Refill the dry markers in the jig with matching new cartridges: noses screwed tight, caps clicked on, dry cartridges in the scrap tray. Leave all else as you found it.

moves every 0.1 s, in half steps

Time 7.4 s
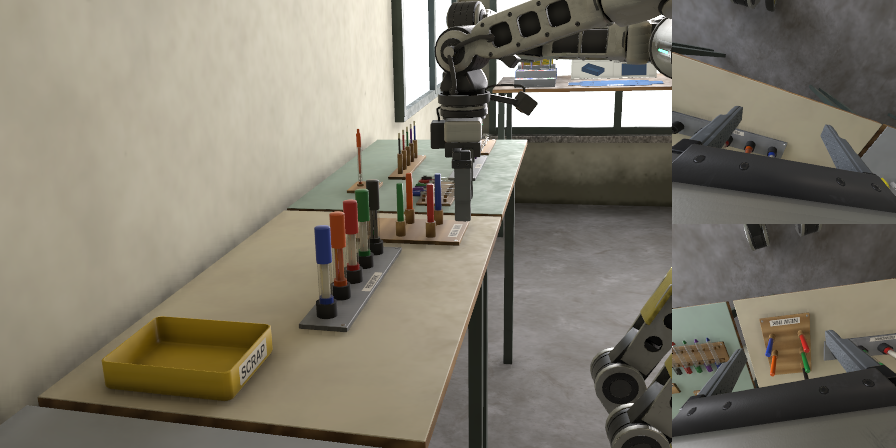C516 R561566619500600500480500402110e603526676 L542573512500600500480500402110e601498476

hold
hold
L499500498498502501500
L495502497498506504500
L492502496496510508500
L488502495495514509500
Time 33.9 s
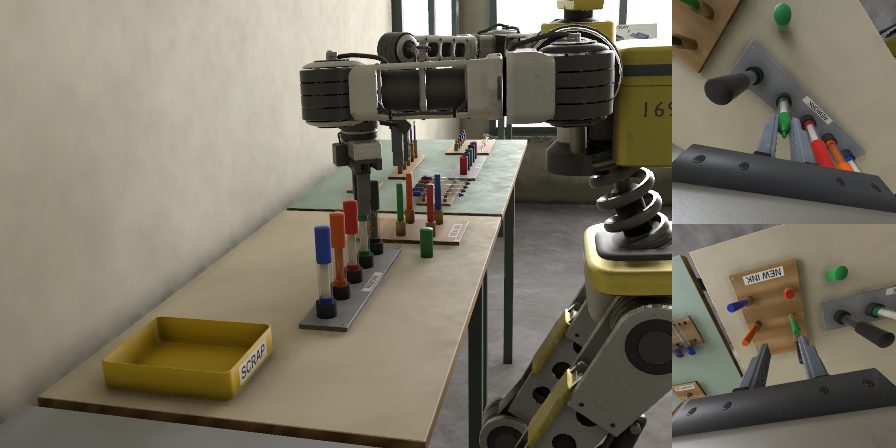C516 R529579623500600500471500404040e589530664 L508589574500600500526500403017e498529503

L499500498500472500500
L499500498500488500500
hold
hold
L500500500500452500500
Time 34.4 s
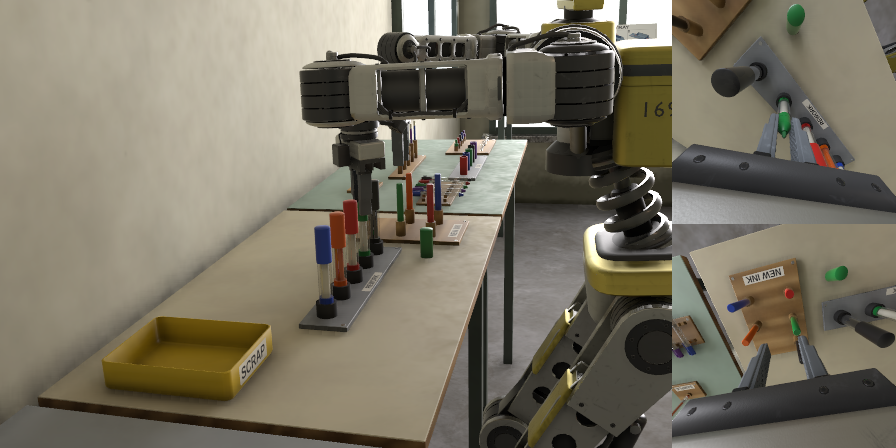C516 R529579623500600500471500404040e589530664 L508589574500600500539500408017e498529503

L500500500500404500500
L500500500500388500500
L501500502498386501500
L501500502498384501500
L500500500501384502500
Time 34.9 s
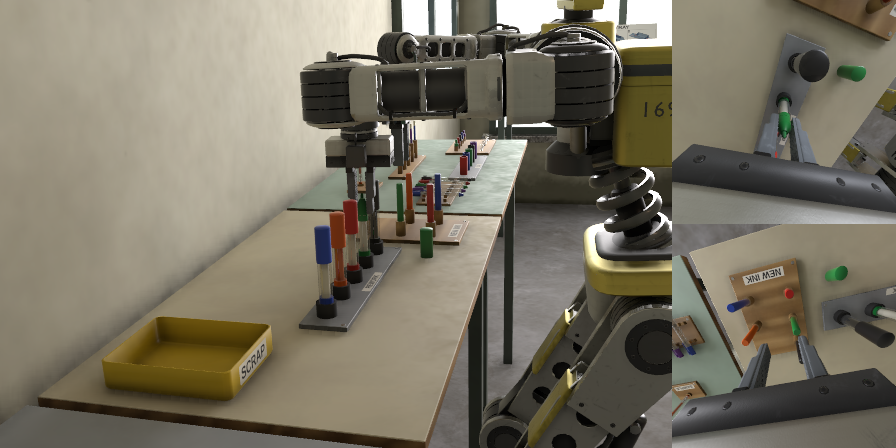C516 R529578623500600500471500404040e589530664 L508589574500600499599500489017e498529503

L500500500501384502500
L498500501500384500500
L498500501500384500500
L498500501500386503500
L498500501500386503500
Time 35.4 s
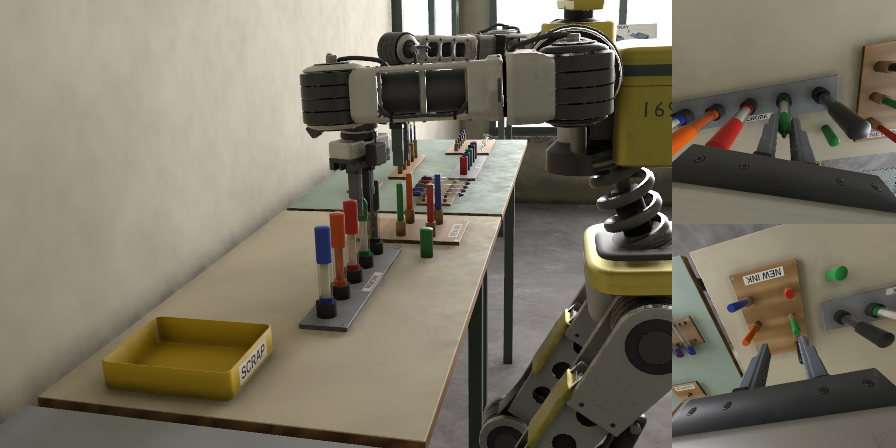C516 R529578623500600500471500404040e589530664 L508589574500600500556500583017e498530503

L498500501500384500500
L498500501500384500500
L498500501498384501500
L498500501498384501500
L497500500501392502500
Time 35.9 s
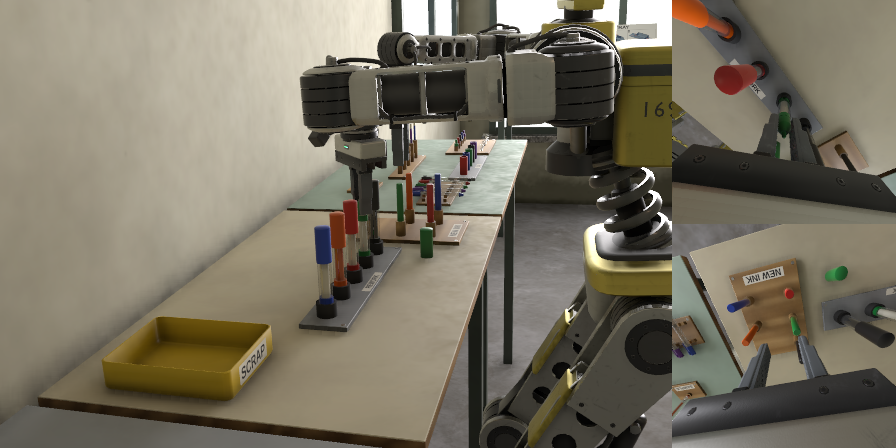C516 R529578623500600500471500404040e589530664 L508589574500600500452500588017e498531503

L497500500501426502500
L497500500498464501510
L497500500498494501500
L500500500500518500500
L501500502500558500500
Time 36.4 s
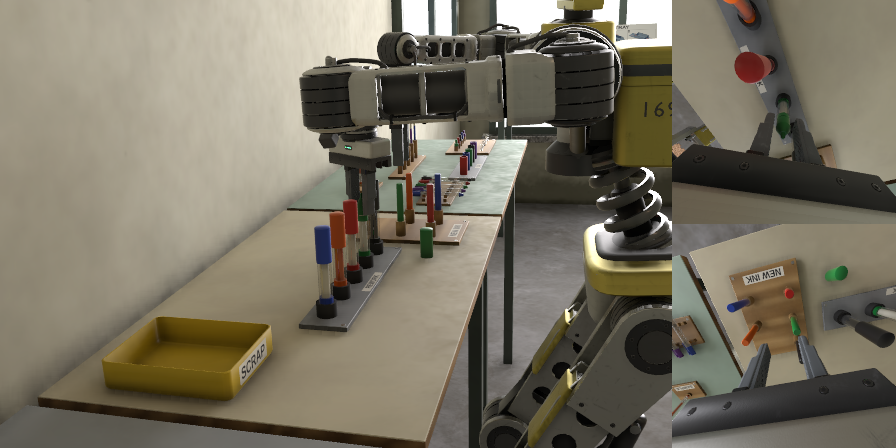C516 R529578623500600500471500404040e589530664 L507589574500600500441500581027e498531503

L501500502500596500500
L500500500500614500500
L500500500500618500500
L500500500500618500500
L501500502499618498500
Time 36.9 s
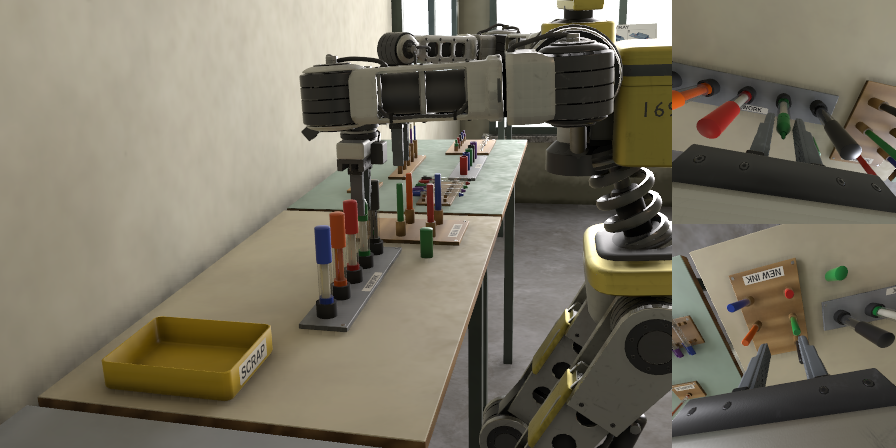C516 R529578623500600500471500404040e589530664 L507589575500600500543500590027e498530503

L502500499499616498500
L502500499500616500500
L500500500500618500500
L500500500500618500500
L502500499500618500500
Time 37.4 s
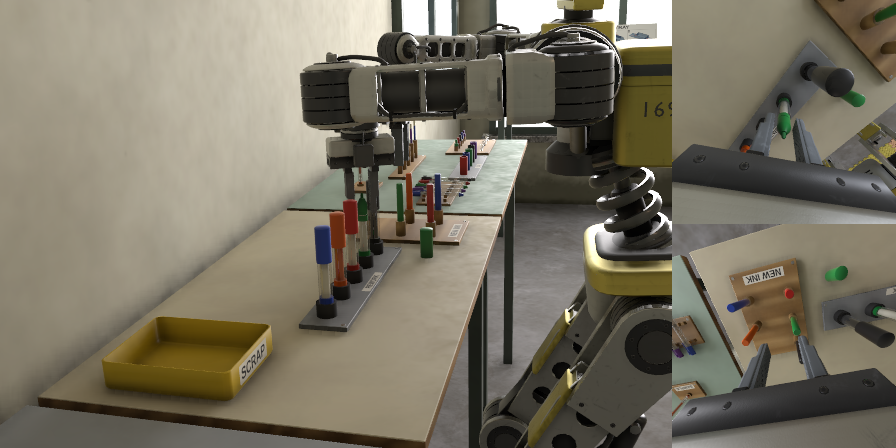C516 R529579623500600500471500404040e589530664 L508589574499600500600501502027e498530503

L500500497500618500500
L499500498500616500500
L500500500499616498500
L500500500499618498500
L500500500500618500500
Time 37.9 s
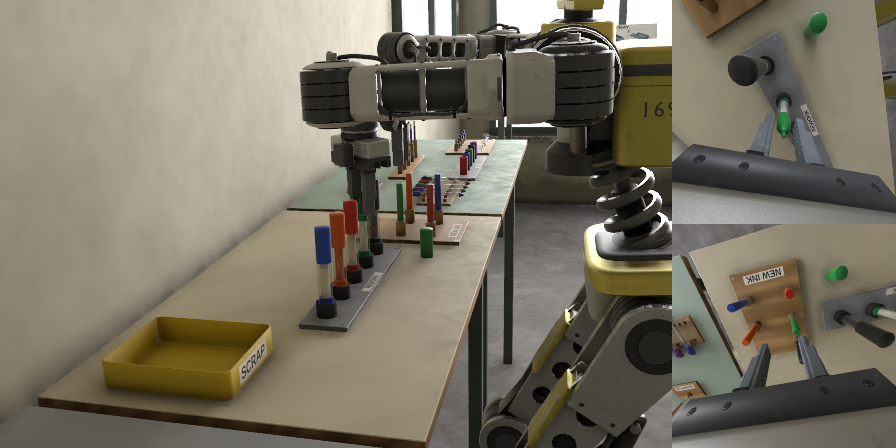C516 R529579623500600500471500404040e589530664 L508589574500600500547500411027e498529503

L499500498500618500500
L499500498500618500500
L500500500500616500500
L498500501500610500500
L498500501499574498500
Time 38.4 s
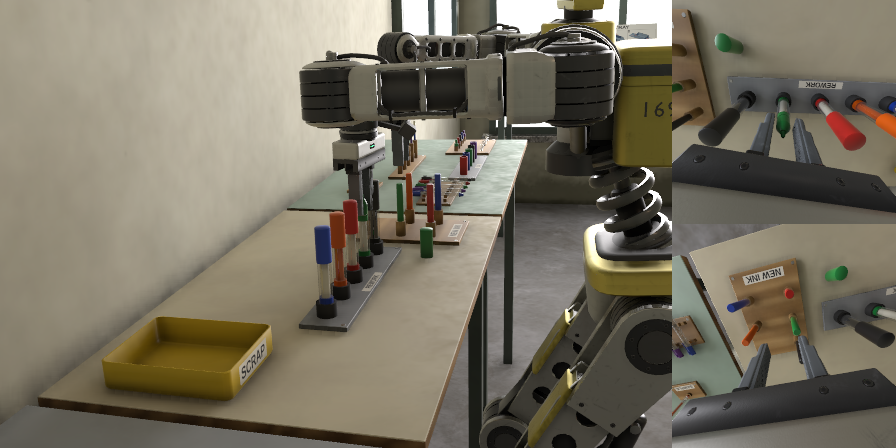C516 R529578623500600500471500404040e589530664 L507589574500600500447500415027e498529503

L500500500500534500473
L500500500500506500500
L500500500500484500500
L499500498500442500500
L499500498500402500500
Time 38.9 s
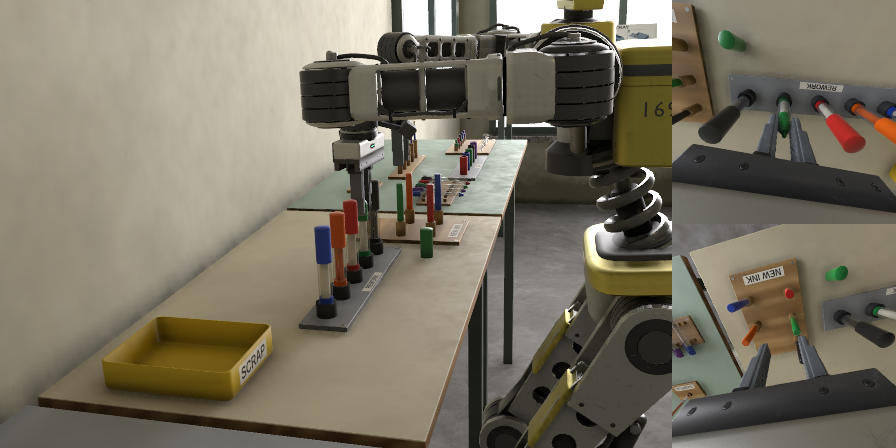C516 R529579623500600500471500404040e589530664 L508589574500600500466500406017e498529503

L500500500500386500500
L500500500500384500500
L500500500500382500500
L500500500500382500500
L500500500501382502500
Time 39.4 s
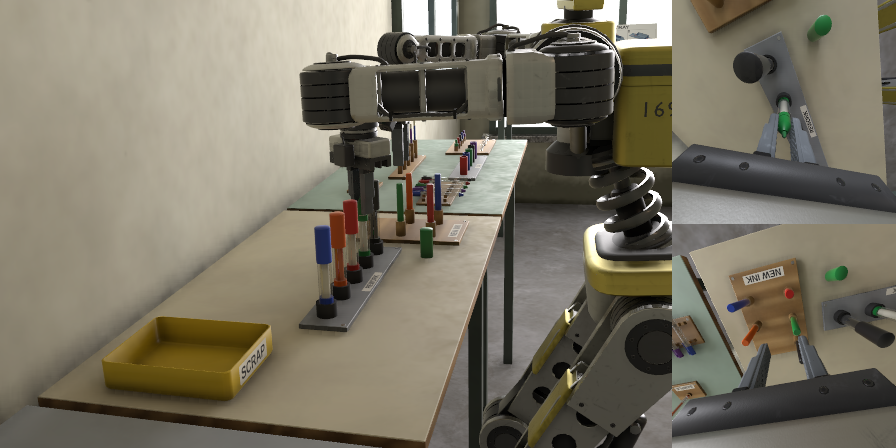C516 R529578623500600500471500404040e589530664 L508589574500600500569500428017e498530503

L501500502501382502500
L501500502500384500500
L500500503500384500500
L500500503501382502500
L500500503501382502500
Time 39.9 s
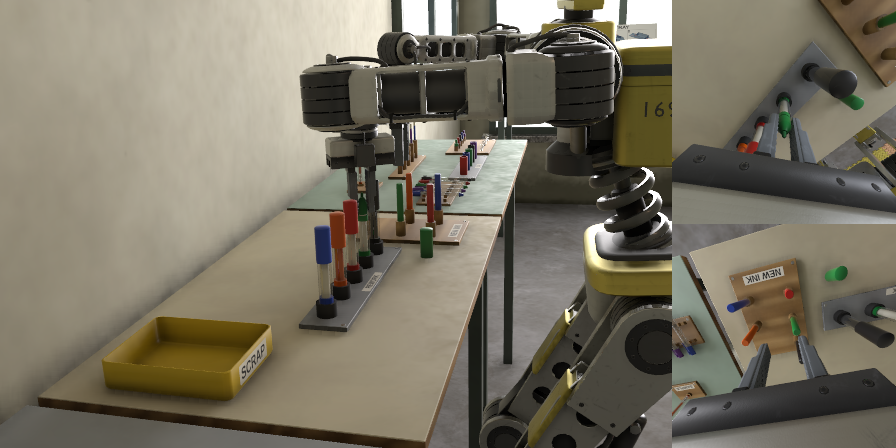C516 R529578623500600500471500404040e589530664 L508589574500600500596500529017e498530503

L498500501500382500500e500492503
Re501494502 L498500501500382500500
L498500501500384503500
L497500503500384503500
L497500503500382500500
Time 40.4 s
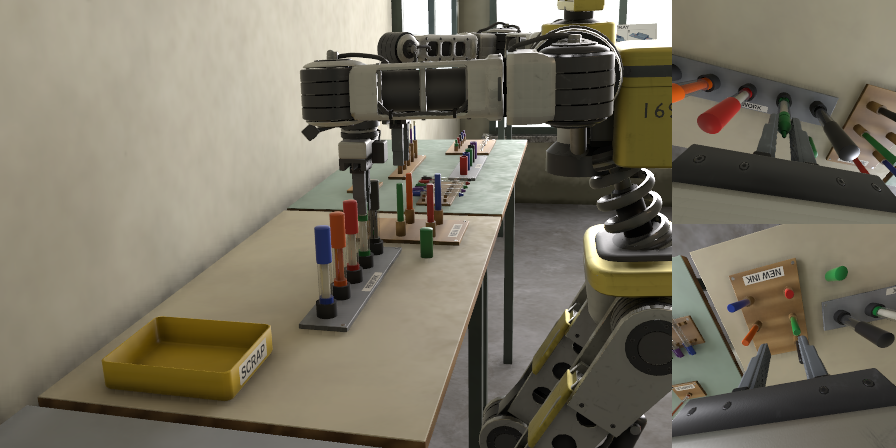C516 R529578623500600500471500404040e589529664 L508589574500600500517500599017e498529503

L497500503500382500500
L496500501498382501500
L497500500498390501500
L497500500501426502500
L497500500500464500500
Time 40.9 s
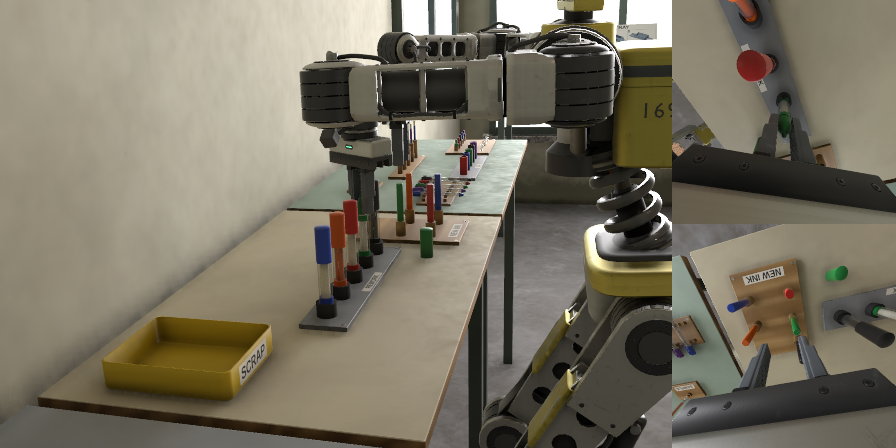C516 R529578623500600500471500404040e589529664 L508589574500600500436500577017e498529503

L497500500498486501500
hold
hold
L497500500500508500510
L497500500500522500500
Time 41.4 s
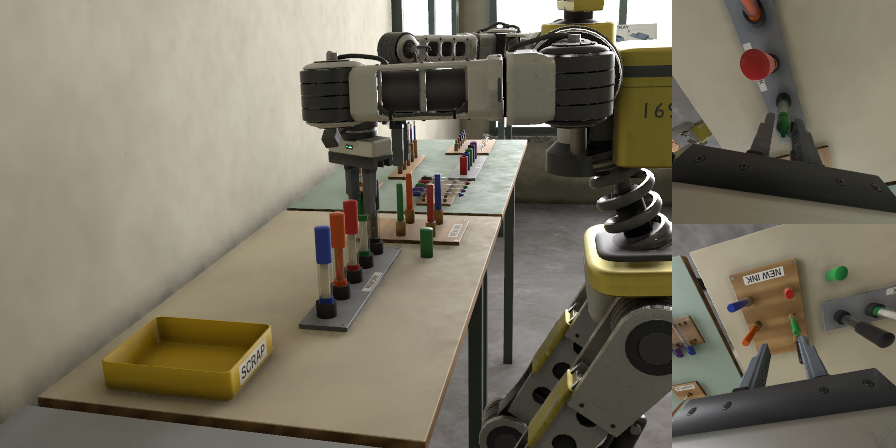C516 R529578623500600500471500404040e589529664 L507589574500600500434500575027e498529503

L500500500500560500500
L500500500500596500500
L500500500500614500500
L500500500498616501500
L500500500498618501500
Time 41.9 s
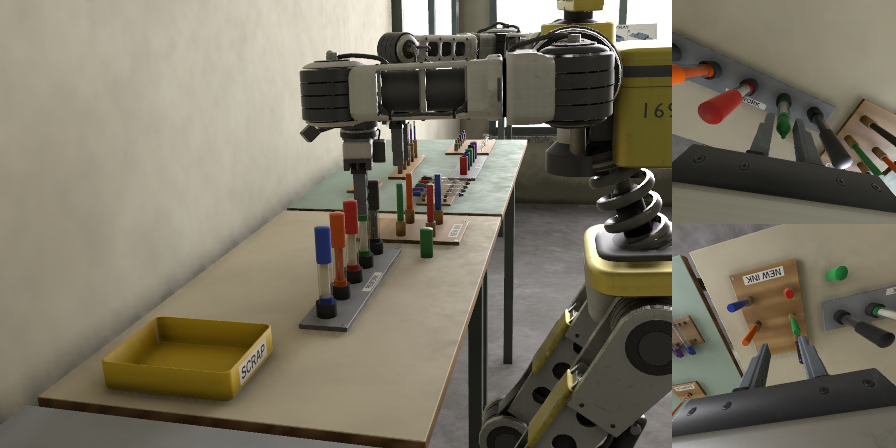C516 R529578623500600500471500404040e589529664 L507589575499600500522500598027e498529503

L500500500500618500500
L500500500499618498500
L500500500500616500500
L500500500500616500500
L500500500500618500500
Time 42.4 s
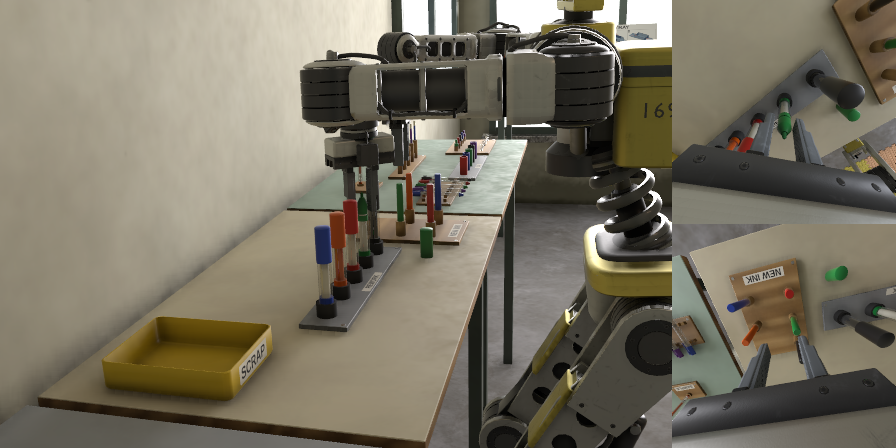C516 R529578623500600500471500404040e589529664 L507589574499600500597501524027e498529503

L500500500500618500500
L500500500500618500500
L500500500499618498500
L502500499499616498500
L502500499500616500500
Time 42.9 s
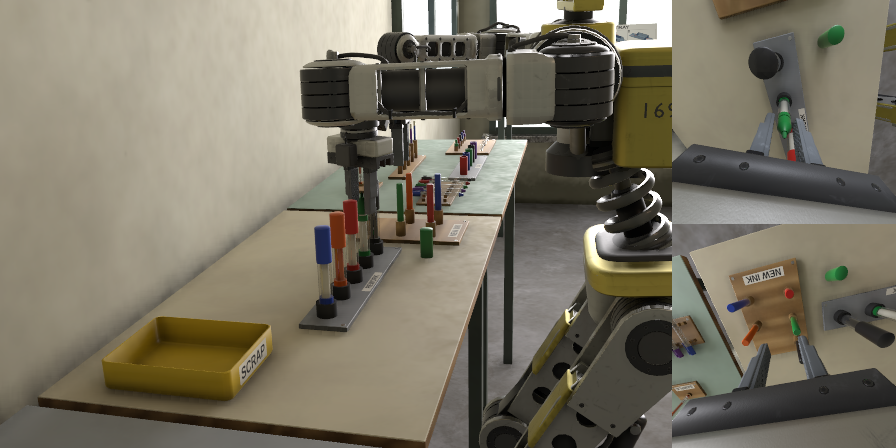C516 R529579623500600500471500404040e589529664 L508589574500600500573500432027e498529503

L500500500500618500500
L500500500500618500500
L500500500500618500500
L500500500500618500500
L500500500499610498500
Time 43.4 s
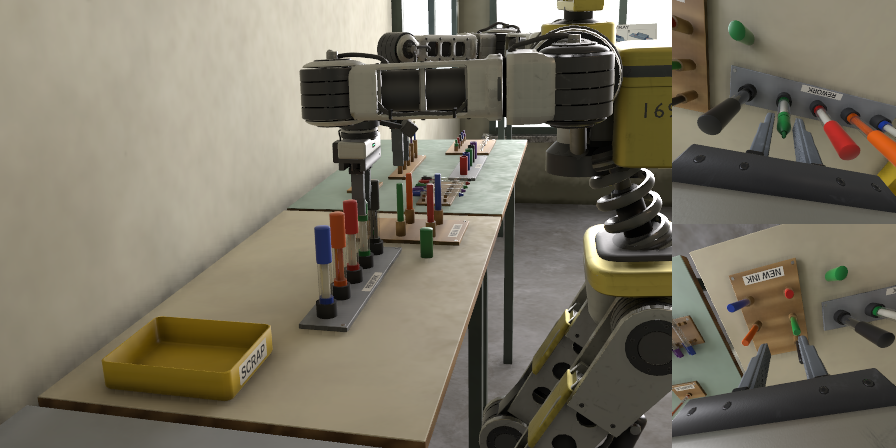C516 R529578623500600500471500404040e589529664 L508589574499600500461500408027e498529503

L500500500499574498500
L500500500500534500473
L500500500500506500500
L500500500500484500500
L500500500500446500500
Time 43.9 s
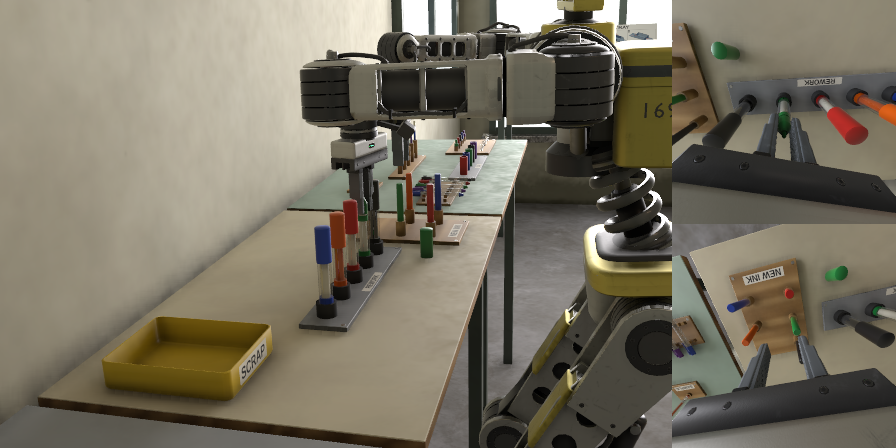C516 R529578623500600500471500404040e589529664 L508589574500600500449500414017e498529503

L500500500500412500500
L500500500500396500500
L500500500500394500500
L500500500500394500500
L500500500501394502500
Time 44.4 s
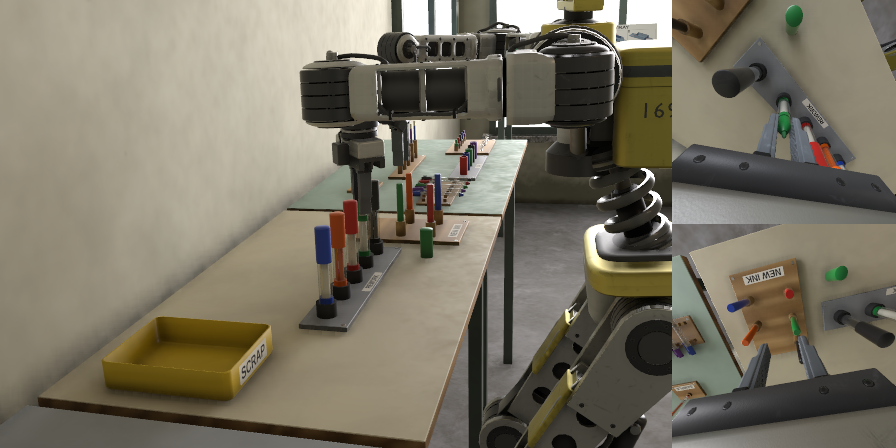C516 R529578623500600500471500404040e589529664 L508589574500600500542500409017e498529503

L500500500501392502500
L500500500500392500500
L498500501500394500500
L498500501498394501500
L500500500498394501500
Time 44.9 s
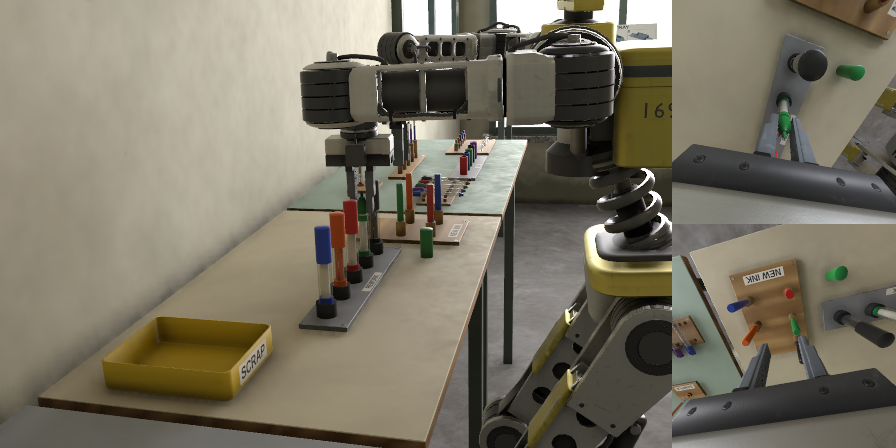C516 R529578623500600500471500404040e589529664 L508589574500600499597500477017e498529503

L500500500501394502500
L498500501501392502500
L498500501500392500500
L498500501498394501500
L498500501498394501500
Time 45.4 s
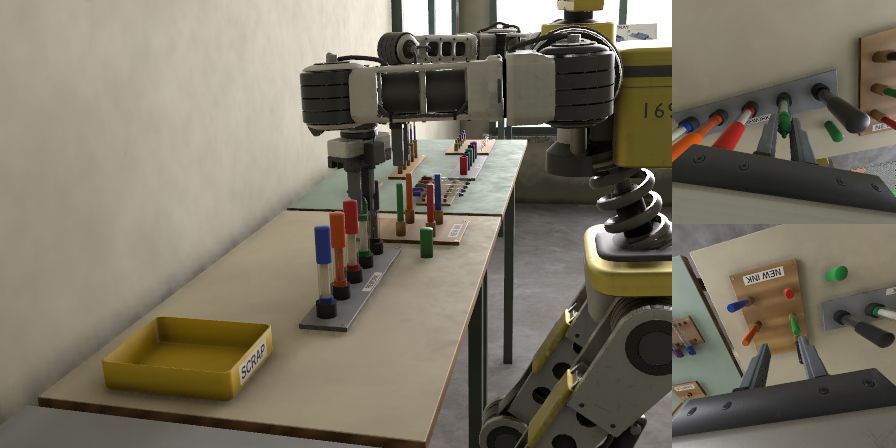C516 R529578623500600500471500404040e589529664 L508589574500600500571500570017e498530503

L498500501501394502500
L498500501501394502500
L498500501500392500500
L498500501500392500500
L500500500500394500500
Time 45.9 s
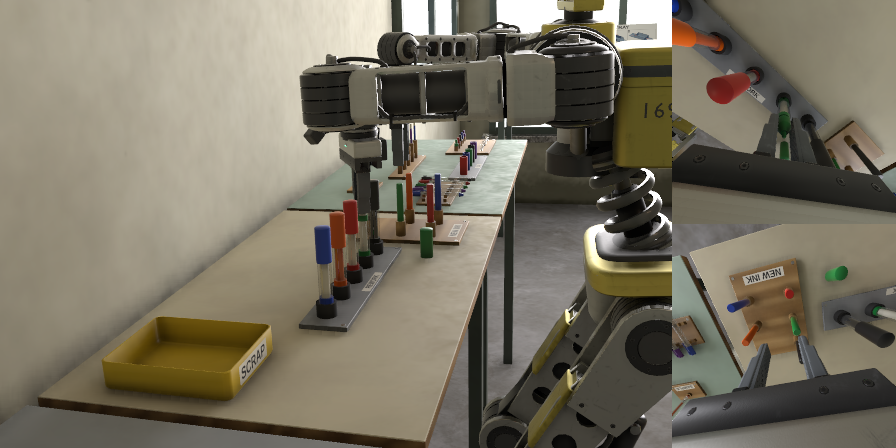C516 R529578623500600500471500404040e589529664 L508589574500600500469500595017e498530503

L500500500500400500500
L500496500500432500500
L500492500500466500500
hold
L499498498
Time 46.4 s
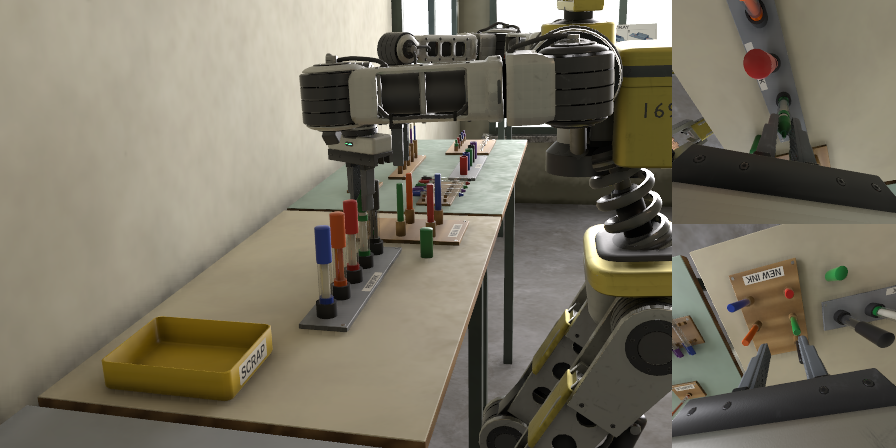C516 R529579623500600500471500404040e589529664 L508588574500600500432500573017e498530503

hold
hold
L492470499498506501500
L480444498498514501500
L448456494500522500500
L417490488500526500500
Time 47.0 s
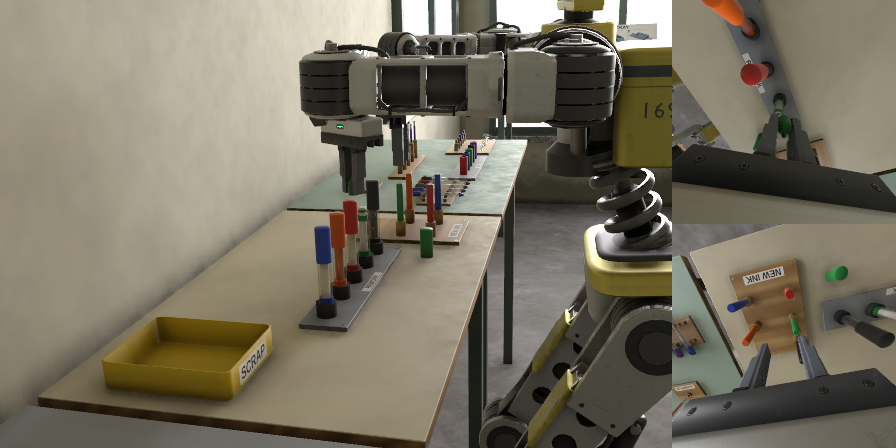C516 R529578623500600500471500404040e589529664 L502580574500600499439500579017e498526502

L405526486500526500500
L412556488500526500500
L429586489500528500500
L448606494501530502500
L471612496501528502500
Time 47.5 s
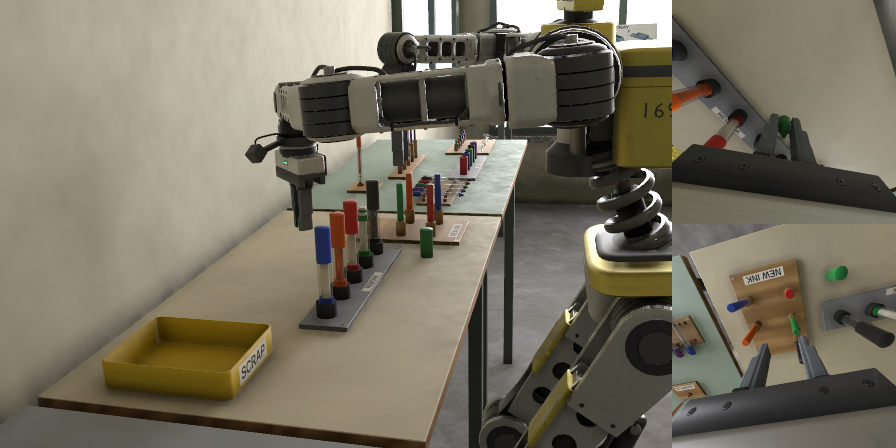C516 R529578623500600500471500404040e589529664 L481597571500600499462501592017e498535501

L486606499501526502500
L494580499501518502500
L498550501500508500500
L501522502500504500500
hold
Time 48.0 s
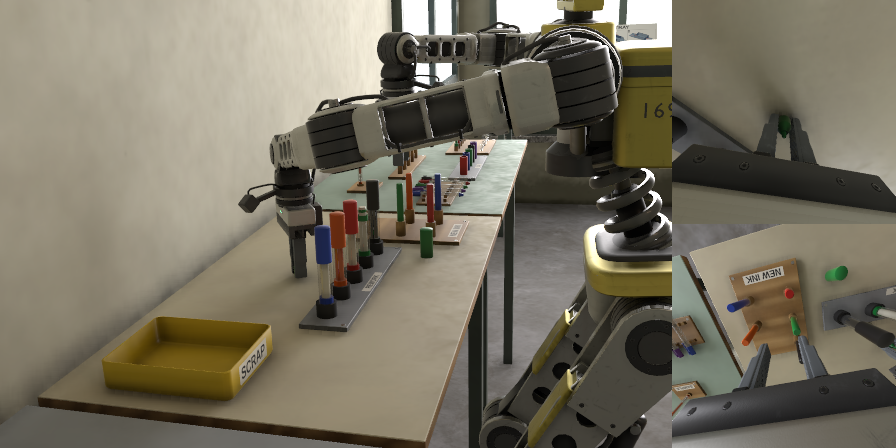C516 R529578623500600500471500404040e589529664 L479615570500600500475500597017e500544504

hold
hold
L500500500500498500523
hold
L500500500500500500500
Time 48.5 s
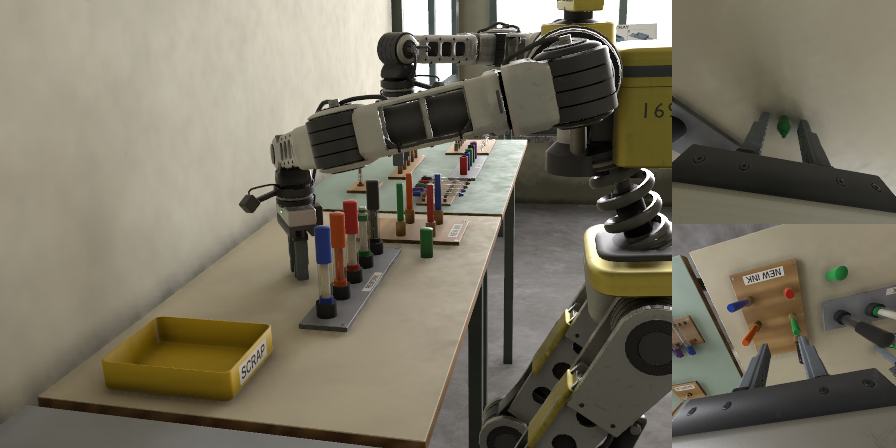C516 R529579623500600500471500404040e589529664 L479615570500600500475500597040e500544503

hold
L500496500500502500494
L502466499500504500500
L504432499500508500500
L513404503500514500500
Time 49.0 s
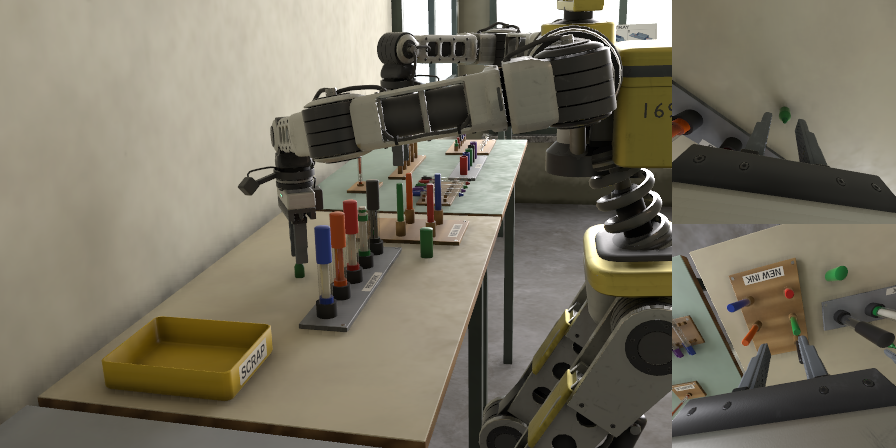C516 R529578623500600500471500404040e589529664 L480605570500600500479500598034e499540502

L522392505500516500500
L539398506500516500500
L556414508499516498500
L576440510499514498500
L590468514500514500500e502478509
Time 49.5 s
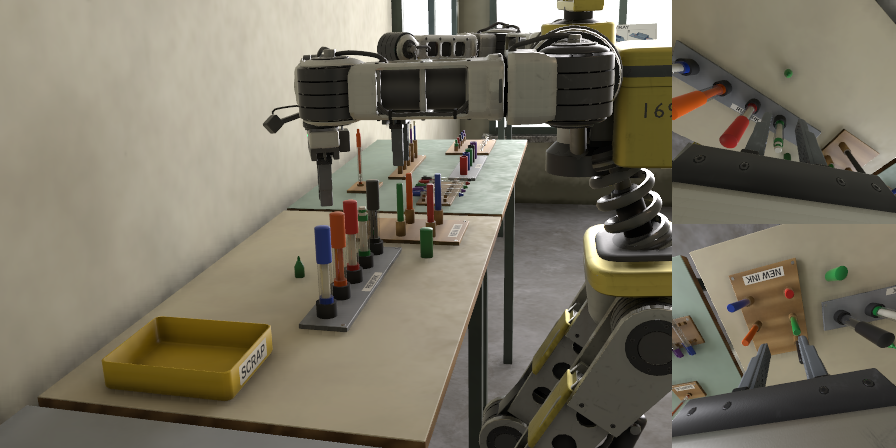C516 R529579623500600500471500404040e589529664 L495583573499600500494500600034e497528500

L587498514500514500500e504490517
L574522511499512498500
L545536507499508498500
L514538501500504500500
L502526499502502499500
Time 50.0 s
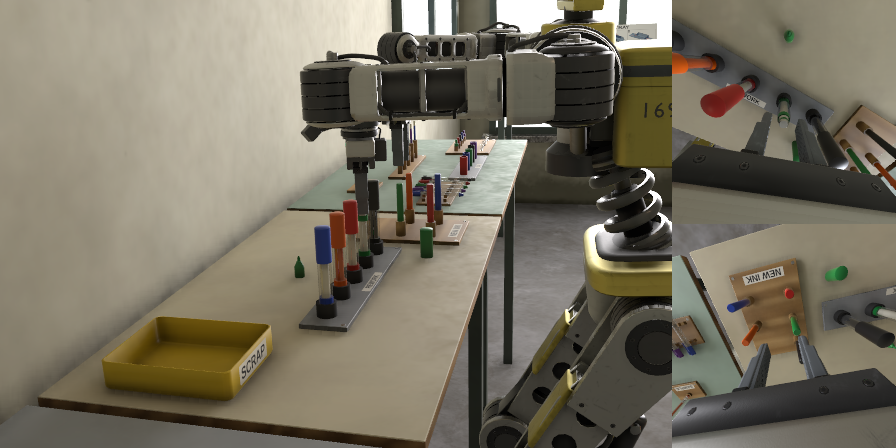C516 R529578623500600500471500404040e589529664 L508589574499600500502500600034e498529503

hold
hold
hold
L500500500500500500466
hold
hold
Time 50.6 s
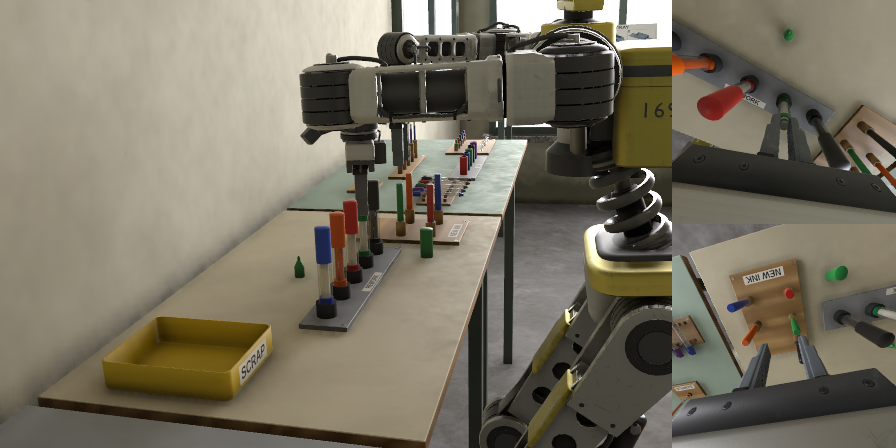C516 R529578623500600500471500404040e589529664 L508590574500600500503500600012e498530503

hold
L498484501
L498456501500502500500
L500426503
L501410502501504502500
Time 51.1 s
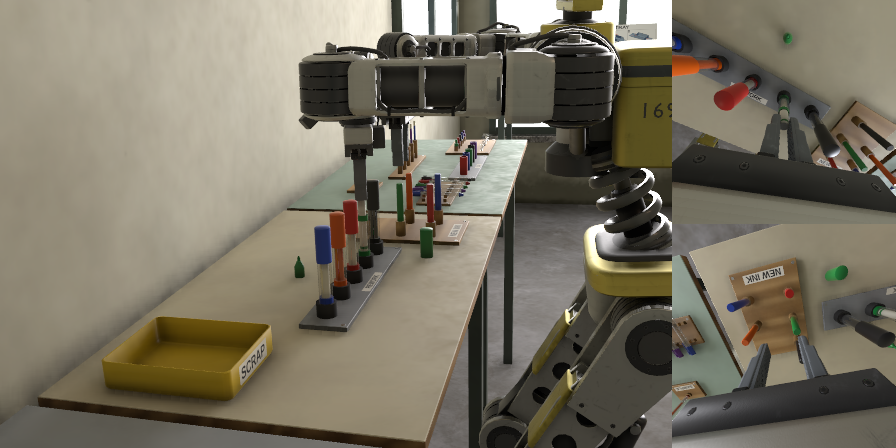C516 R529579623500600500471500404040e589529664 L507581574500600500504500600011e498527503

R499502490 L500406500
R494510474 L500394500500504500500
R493524470 L493402488500502503500
R495544481 L481422464501502507500
R498550491498502501500 L463464434501504510500
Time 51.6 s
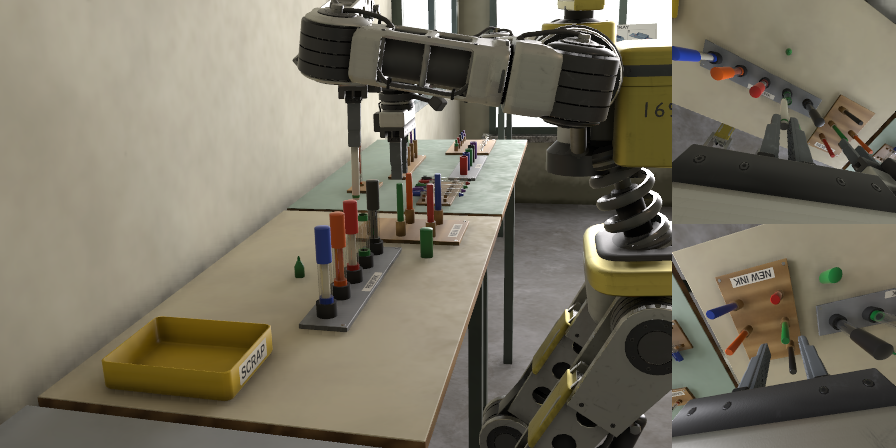C516 R528586618500600500471500404040e584531663 L505558569496600501507499600011e498514500

R497544497 L444516414503504516500
R499528498 L437538402504504523500
L437536396503506526500
L436532395503506529500
L434534396504504530500
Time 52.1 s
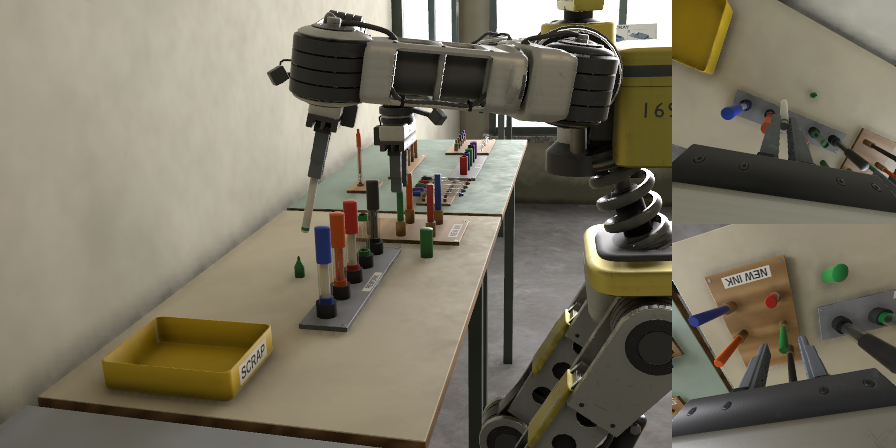C516 R528590618500600499470499405040e585533663 L487566542473596506512498599011e497517470

L434532399504504533500
L434530399504504533500
L434530399504504533500
L435530398504504533500
L435528398504504533500e571524401
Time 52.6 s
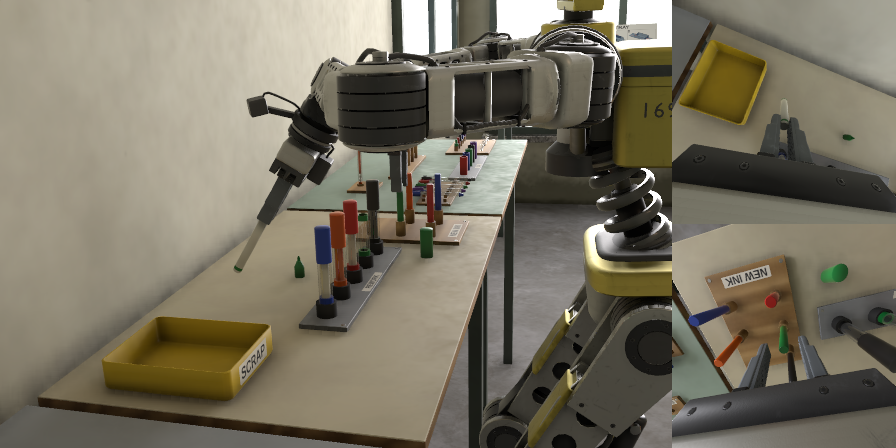C516 R528590618500600499470499405040e585533663 L469575514445583511517498599011e509525439

L435528398503504531500e576518410
L437528396503504529500
L437528396502502524500
L444526408501502520500
L458520428502502514500
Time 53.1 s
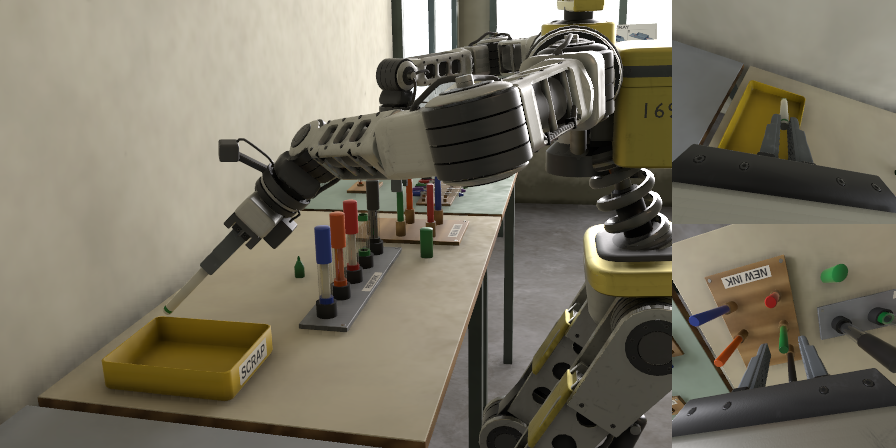C516 R528590618500600499470499405040e585533663 L453582487428568515520500598011e529530420

L473512455499500508500
L489504481
L497502497
hold
hold
R500500500500500500460 L501518502503500500500
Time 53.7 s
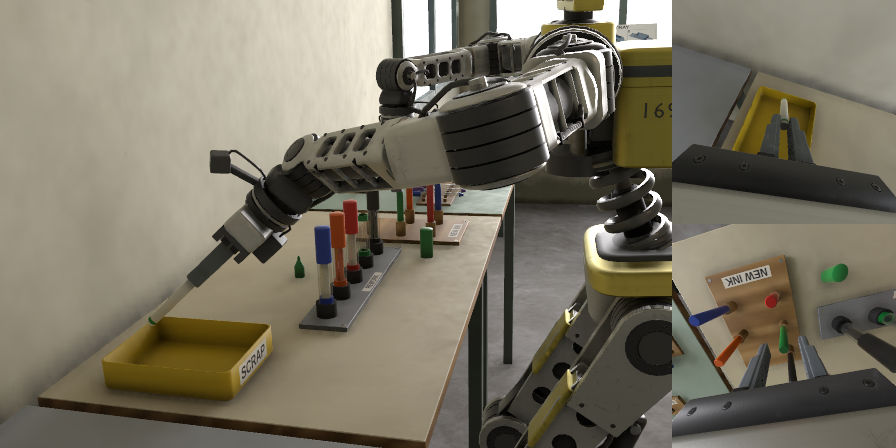C516 R528590618500600499470499405040e585533663 L450583483426566514520501598011e532531419

L504540502
L503552500
L501550502
L500542500
R500496500 L500530500
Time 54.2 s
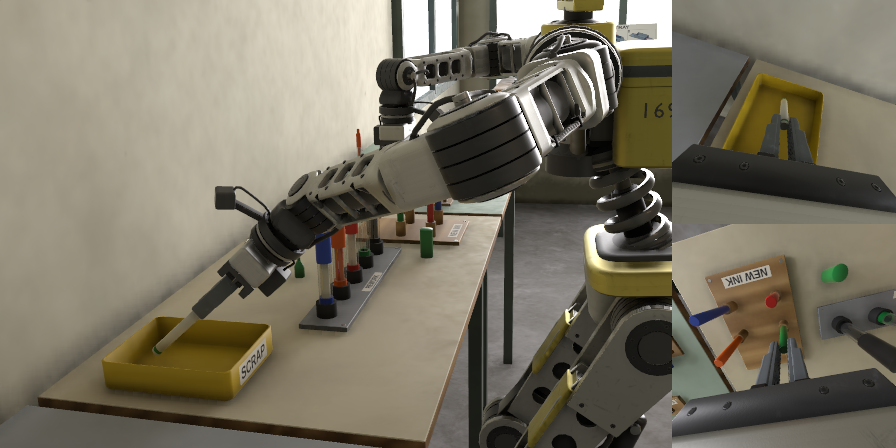C516 R528590618500600499470499405012e585533663 L451595484426566515520500598011e530534420

R500478500 L502516499
R500456500 L502504499
R502436499
R499420496
R492406484
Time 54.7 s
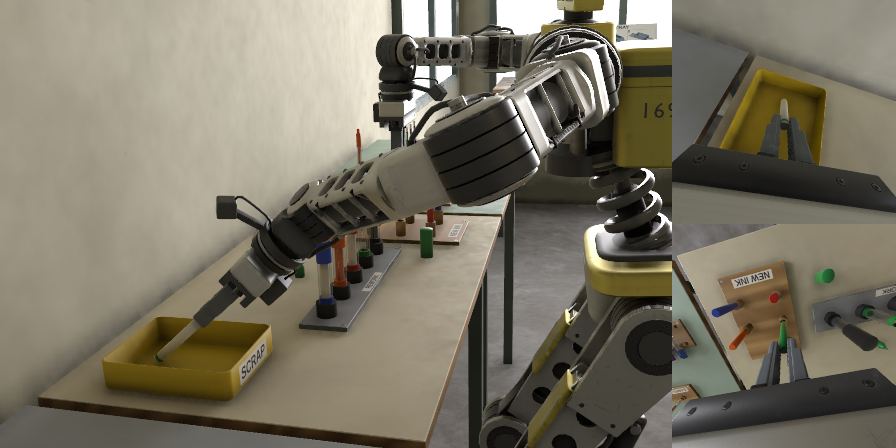C516 R528579618500600499470499405012e584529663 L451597484426566515520500598011e530534420

R484400469502500499500
R475410448e432460478
R468428430e421456467
R460448414e413452455
R455466402e411454444
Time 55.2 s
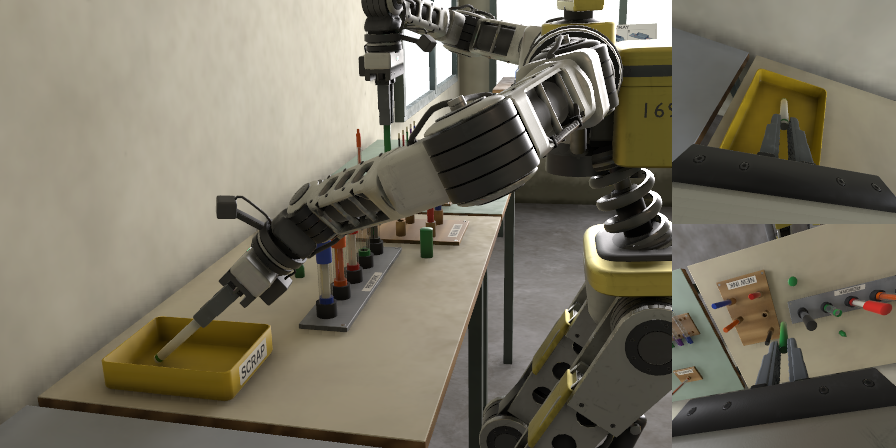C516 R520555602500600500470500405012e565518655 L451597483426566515520500598011e530534420

R451484395e411466434 Le498494501
R450504393e414484428
R457530408
R467554429
R480560460
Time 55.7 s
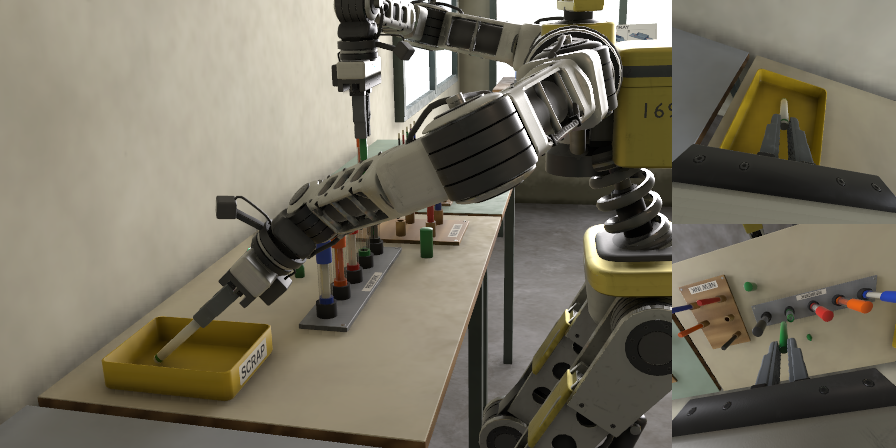C516 R508559576500600501470501405012e544515638 L451597483426566515520500598011e530534420

R493554485
R500538497
R501526502
hold
R500504500
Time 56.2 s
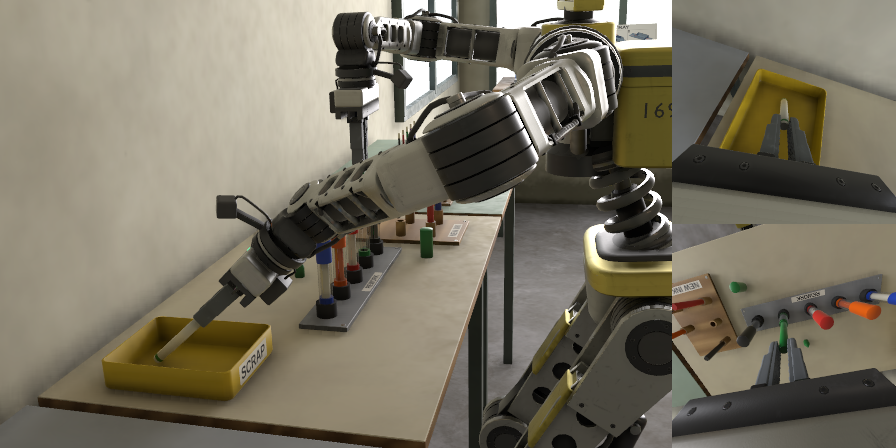C516 R508568574500600500470500405012e543520637 L451597483426566515520500598011e530534420

hold
hold
R500522503 L500500500500500500523
R500542503
R501556502
R501560502 L498496501500500500506
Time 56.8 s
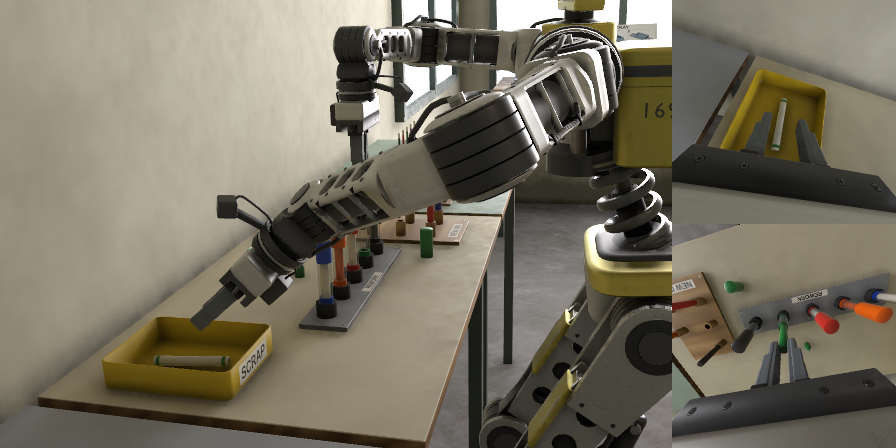C516 R508574574499600500470500405012e543523637 L451597483426566515520500598040e530534420

R501560502 L498472501504496499500
R501560502 L499448506507492496500
R501560502 L506444529509490490500
R501558502 L512456555507488481500
R501552502 L521480581506488469500
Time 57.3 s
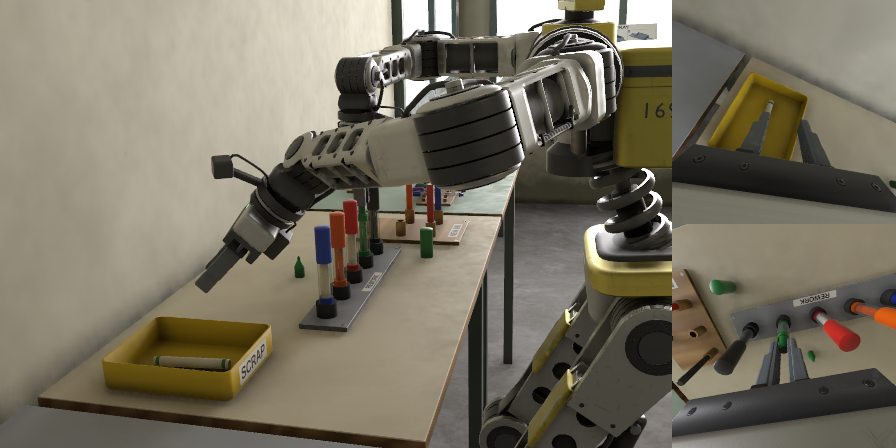C516 R508587574499600500470500405012e542529637 L453585492432572514511492599040e527531422

R501544502 L528504596504486458500e415490570
R501538502 L530516602503482451500e410484586
R501530502e501508502 L532516601501482448500
R501516502 L535518601498482447500
R501506502 L535518601495480447500
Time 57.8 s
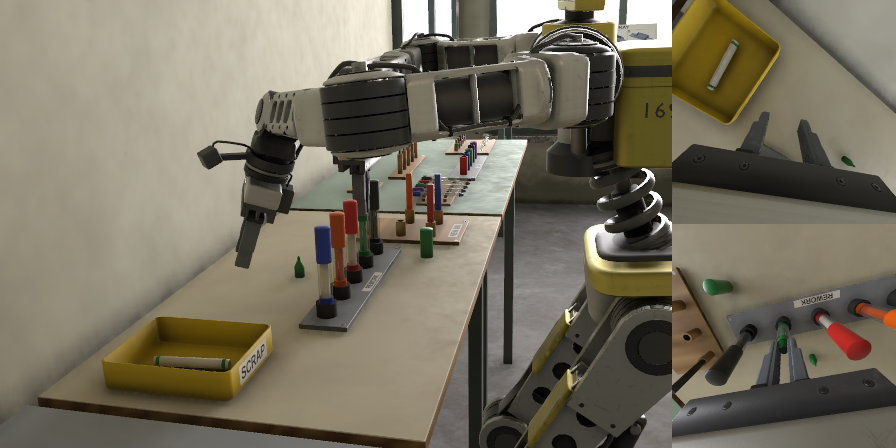C516 R507590574499600500470500405012e542531637 L461589516466594507492490599040e505528446

R501504502 L536516603496480451500
L535510598497482459500
R500502500 L527508579496486470500
L516506557497490481500
L509504529
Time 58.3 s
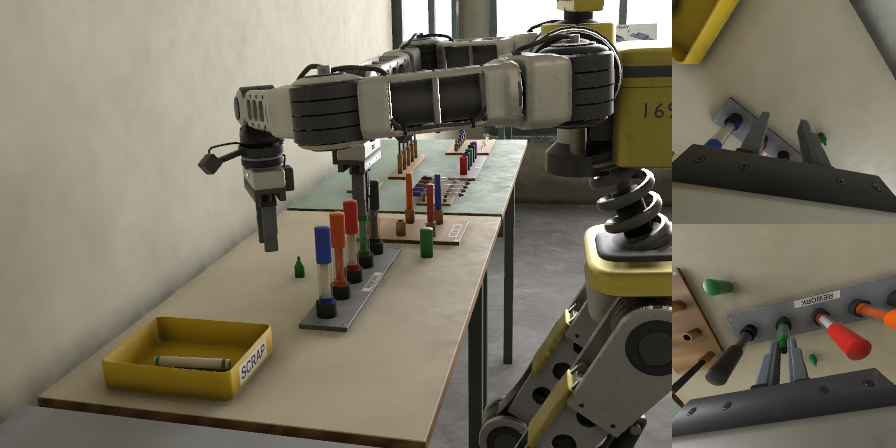C516 R507590574500600500470500405012e542530637 L469592540500600500475500597040e496531473

hold
hold
hold
hold
R501502502500498500522
hold
